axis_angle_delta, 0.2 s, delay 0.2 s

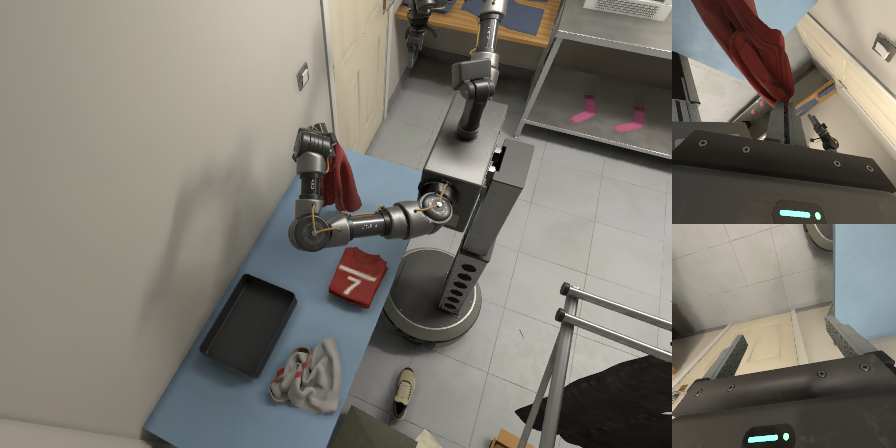R 372 -520 433, 0 0 -100, 0 100 0, 110. L 458 117 527, 0 -70 -71, 58 -58 57, 3. Base. Camera -5 959 1573, 26 -45 -85, -91 -41 -6

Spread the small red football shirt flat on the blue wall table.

right position: 0.0 0.0 0.0
left position: 0.0 0.0 0.0; rotation: -0.84 -0.51 -0.18 0.1; gripper: 0.0
base: 0.0 0.0 0.0
